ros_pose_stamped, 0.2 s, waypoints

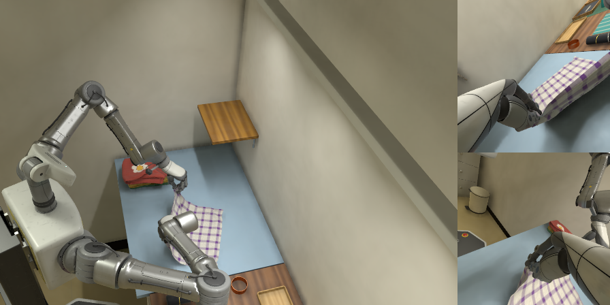R 435 -120 938, 0 0 -100, 0 100 0, 0, tips 20 59 129, 29 62 137, 5 48 131, -11 51 131. L 619 80 938, 0 0 -100, -68 73 0, 0, tips 19 -54 131, 26 -59 136, 7 -58 136, -11 -51 132. Base. Camera -132 -1042 2435, 50 54 -68, 77 -63 7
right_pose: {position: {x: 0.4351, y: -0.1204, z: 0.9380}, orientation: {x: -0.001, y: -1.000, z: 0.000, w: 0.000}}
right_gripper: {position: 0.0000}
right_thumb: {thumb_x: 0.0205, thumb_y: 0.0595, thumb_z: 0.1288}
right_index: {index_x: 0.0290, index_y: 0.0624, index_z: 0.1370}
right_middle: {middle_x: 0.0055, middle_y: 0.0476, middle_z: 0.1305}
right_ring: {ring_x: -0.0112, ring_y: 0.0510, ring_z: 0.1314}
left_pose: {position: {x: 0.6185, y: 0.0798, z: 0.9384}, orientation: {x: 0.366, y: -0.931, z: 0.002, w: 0.001}}
left_gripper: {position: 0.0000}
left_thumb: {thumb_x: 0.0193, thumb_y: -0.0536, thumb_z: 0.1314}
left_index: {index_x: 0.0261, index_y: -0.0590, index_z: 0.1361}
left_middle: {middle_x: 0.0067, middle_y: -0.0584, middle_z: 0.1359}
left_ring: {ring_x: -0.0109, ring_y: -0.0513, ring_z: 0.1316}
base: {forward: 0.0000, left: 0.0000, turn_left: 0.000}

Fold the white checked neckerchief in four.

right_pose: {position: {x: 0.4351, y: -0.1209, z: 0.9379}, orientation: {x: -0.001, y: -1.000, z: 0.000, w: 0.001}}
right_thumb: {thumb_x: 0.0213, thumb_y: 0.0757, thumb_z: 0.1193}
right_index: {index_x: 0.0214, index_y: 0.0386, index_z: 0.1261}
right_middle: {middle_x: 0.0055, middle_y: 0.0474, middle_z: 0.1309}
right_ring: {ring_x: -0.0112, ring_y: 0.0509, ring_z: 0.1314}
left_pose: {position: {x: 0.6190, y: 0.0800, z: 0.9385}, orientation: {x: 0.365, y: -0.931, z: 0.002, w: 0.000}}
left_thumb: {thumb_x: 0.0213, thumb_y: -0.0777, thumb_z: 0.1176}
left_index: {index_x: 0.0211, index_y: -0.0380, index_z: 0.1261}
left_middle: {middle_x: 0.0060, middle_y: -0.0475, middle_z: 0.1303}
left_ring: {ring_x: -0.0110, ring_y: -0.0511, ring_z: 0.1316}
